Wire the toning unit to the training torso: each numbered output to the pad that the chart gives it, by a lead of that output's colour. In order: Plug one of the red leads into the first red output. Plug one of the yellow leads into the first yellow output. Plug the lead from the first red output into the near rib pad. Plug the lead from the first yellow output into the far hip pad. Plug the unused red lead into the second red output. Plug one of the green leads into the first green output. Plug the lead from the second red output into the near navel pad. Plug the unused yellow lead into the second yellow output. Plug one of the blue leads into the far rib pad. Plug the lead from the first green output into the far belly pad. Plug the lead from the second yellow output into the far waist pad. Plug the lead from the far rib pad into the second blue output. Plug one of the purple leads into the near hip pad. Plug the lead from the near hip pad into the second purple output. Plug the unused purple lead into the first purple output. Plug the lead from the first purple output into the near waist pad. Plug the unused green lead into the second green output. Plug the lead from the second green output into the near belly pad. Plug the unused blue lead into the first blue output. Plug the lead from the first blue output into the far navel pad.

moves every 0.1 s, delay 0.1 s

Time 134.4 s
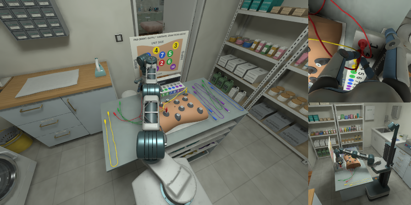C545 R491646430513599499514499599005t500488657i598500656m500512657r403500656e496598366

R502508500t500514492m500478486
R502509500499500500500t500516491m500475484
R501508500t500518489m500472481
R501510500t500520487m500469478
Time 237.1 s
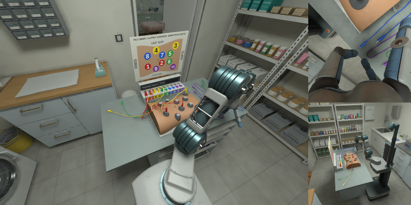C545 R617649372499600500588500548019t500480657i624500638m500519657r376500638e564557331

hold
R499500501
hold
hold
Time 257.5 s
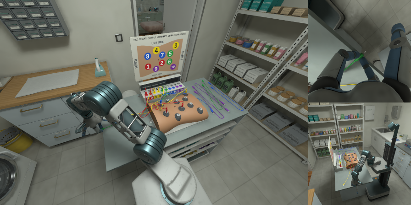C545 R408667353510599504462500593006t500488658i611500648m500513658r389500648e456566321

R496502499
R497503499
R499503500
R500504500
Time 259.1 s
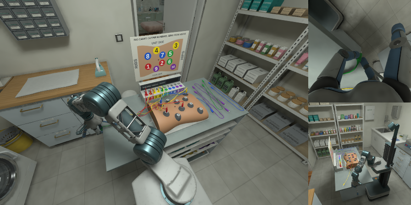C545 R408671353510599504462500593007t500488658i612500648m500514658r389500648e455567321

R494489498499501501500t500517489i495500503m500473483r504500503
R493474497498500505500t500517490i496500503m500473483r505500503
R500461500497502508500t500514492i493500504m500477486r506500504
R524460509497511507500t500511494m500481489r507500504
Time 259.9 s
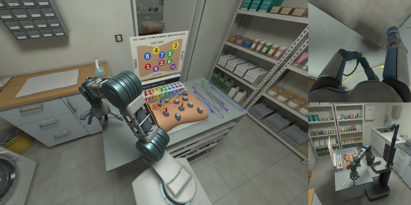C545 R427648360499600501495499600005t500489657i601500654m500513658r401500655e480553319

R561476522499526499500i498500501
R561476522499526499500i498500501
R561475522500526499500
R561475522500526499500
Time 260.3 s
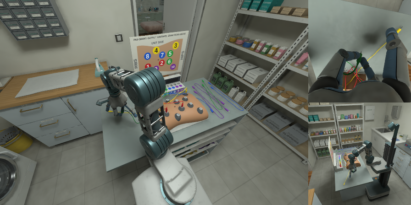C545 R453637369499600500533500595005t500489657i599500655m500513658r403500656e497549316

R561476521499526499500
R561476522499526499500
R560475522500526499500
R560475521500526499500
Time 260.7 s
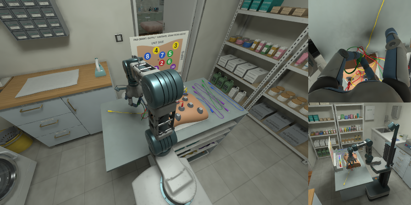C545 R478627378500600500566500575005t500489657i599500655m500513658r403500656e507549313

R560476521500526499500
R561481522500526500500
R562486523500526500500
R563493523500524499500
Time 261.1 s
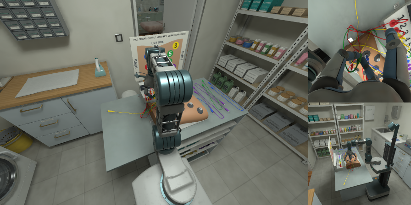C545 R505618387499600500590501544005t500489657i599500655m500513658r403500656e514549316

R563499523500521499500t500517490i499500500m500473482
R563505523500515499500t500519489m500470480
R563510523500509500500i499500500
R562513523500504500500t500517490m500473482
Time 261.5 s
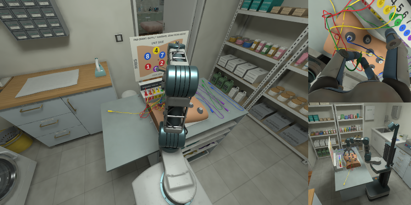C545 R532620397500600499598501522005t500489657i598500656m500513658r403500656e523550326

R561515522t500515491i499500500m500475484
R559518521498500499500t500517490m500473482
R552520519496500498500t500519489m500470480
R532521513493500498500
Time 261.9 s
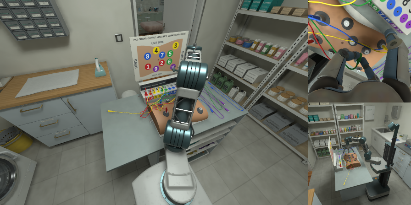C545 R557627406500600496598501521005t500489657i597500656m500513657r403500656e535555341

R510520505491500498500
R498513501494500498500t500519488
hold
Rt500514492m500477486r501500500
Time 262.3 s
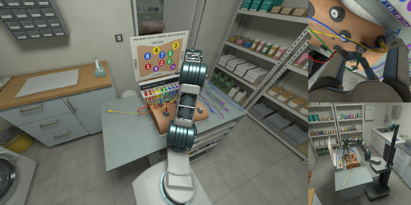C545 R560633407502599487598501520005t500489657i597500656m500513658r403500656e537559348

Rt500508496i499500501m500485492
R500500501499499499500i500500501
R503503503497499497500
R500506502495499496500t500509495i501500500
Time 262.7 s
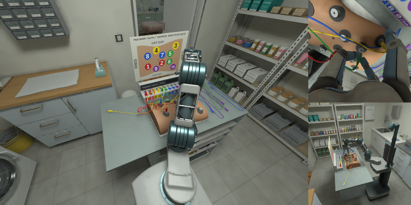C545 R561633408504599485598499521006t500488657i597500656m500513658r404500656e538560351

R496506500t500510494m500484491r499500500
R496505499t500512493m500481489
R498504498499500500500t500509495m500485492e503501500
hold
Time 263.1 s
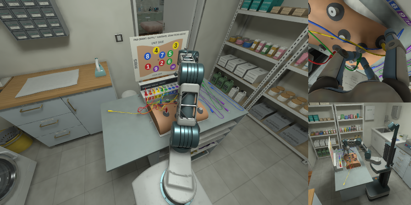C545 R560635408506598482598498522006t500488657i597500656m500513658r403500656e538562354

R501502500
hold
hold
hold
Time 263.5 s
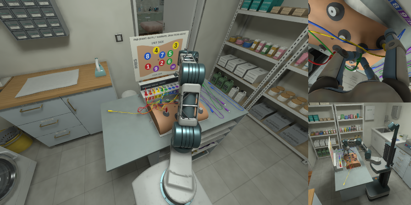C545 R560635407506598482598498522006t500488657i597500656m500513658r403500656e538562353

hold
R500502502
R500504503500501500500
R500504504t500510495m500484491
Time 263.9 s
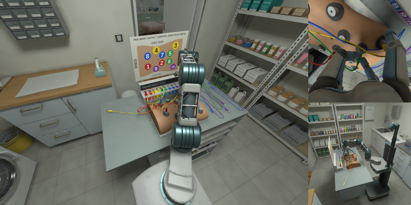C545 R560636408506598482598498521005t500488656i597500656m500513658r403500656e538562354

R500504504t500512494m500481489
Rt500514493m500478487
R500504503t500515492m500475485
Rt500517490m500473482
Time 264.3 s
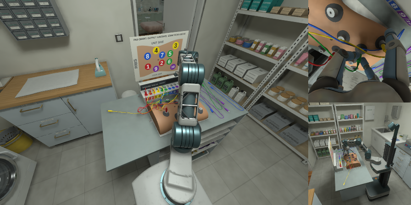C545 R559636409506598482598498521005t500489656i597500656m500513657r403500656e538563355

Rt500519489m500470480
hold
Rt500520488m500469479
R501506501t500522486m500465475
R501508500m500465474
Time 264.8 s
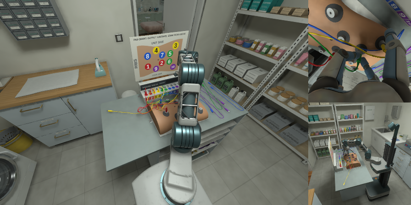C545 R559636409506598482598498521004t500489656i597500656m500513657r403500656e538563355

R501510501t500522486
R500509502
R500506500
R500507500
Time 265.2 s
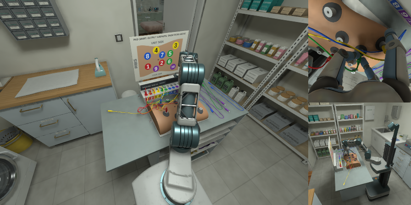C545 R560638408506598482598498521004t500489656i597500656m500513657r403500656e538562354

R500509501
R500509500
hold
hold
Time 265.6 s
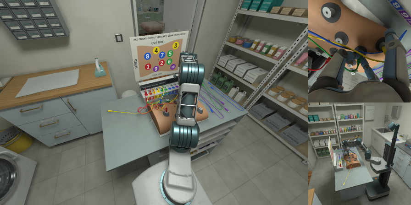C545 R560639409506598482598498521004t500489656i597500656m500513657r403500656e538562354

R501505500
R501501500
R500498500
R500496500
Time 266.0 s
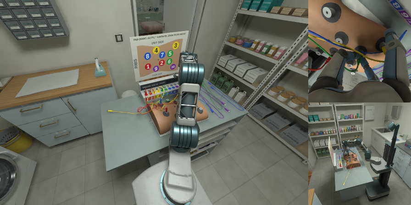C545 R560639408506598482598498521004t500489656i597500656m500513657r403500656e538562354

Rm500466476
Rt500522486
Rm500464474
Rt500523485
R500500499500500500500
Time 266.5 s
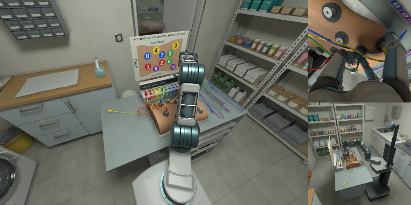C545 R560639408506598481598498521004t500489656i597500656m500513658r403500656e538562354

hold
hold
R500499500
R500500500
hold
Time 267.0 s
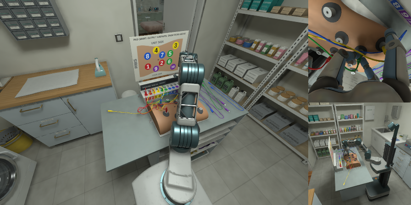C545 R560639408506598481598498521004t500489656i597500656m500513658r403500656e538562354

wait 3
Rt500513493m500479487
Rt500501499m500498499
Rt500498500m500502500
Rt500496500m500504500
Rt500495500i506500497m500505499r494500497
Rt500494500i515500491m500505499r485500491
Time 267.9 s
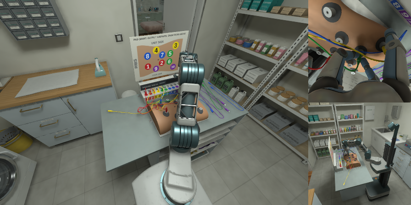C545 R560639408506598481598498521013t500485657i598500656m500517658r402500655e538562354

Rt500497501i515500491m500503500r480500487
Ri514500490m500501500r483500489
R500491499502500500500i513500490r487500491
R500473499506500502500i511500492r493500494
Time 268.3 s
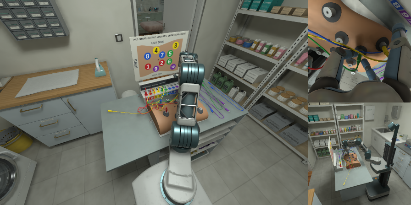C545 R560638408506598482598498521019t500481658i616500644m500520657r381500642e538562353

R496461499509500503500r496500496
R485461497512500504500t500499500i504500497
R470470496512500504500
R450483494i501500499r499500499
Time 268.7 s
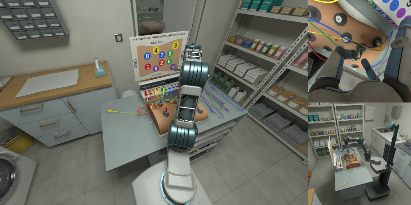C545 R553623408501600498598499521020t500481658i624500639m500520657r377500639e534554339

R437495494502500501500
R430502494
R431502493
R432502493
